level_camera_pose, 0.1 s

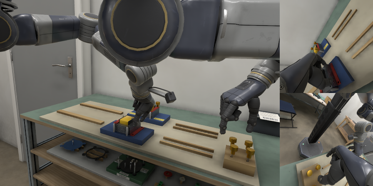R 274 199 465, 0 100 0, -98 0 -21, 46, tips 15 5 124, 15 88 125, 6 44 74, -10 40 66, -22 39 59. L 8 254 627, -30 94 16, -47 -1 -88, 22, tips 16 -20 124, 15 -71 125, 6 -43 73, -10 -40 65, -21 -39 58. Base. Camera 329, 1 23 97, 100 -4 0
R569550366500600500402500479046t500500500i500500500m500500500r500500500l500500500 L502563407470594516453499412022t500500500i500500500m500500500r500500500l500500500 B500500500

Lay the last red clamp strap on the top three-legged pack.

R568550366500600500402500479045m500500501l501500500 L502566407469594516453499412029t499504500i499494501m500500502r500500501l500501501
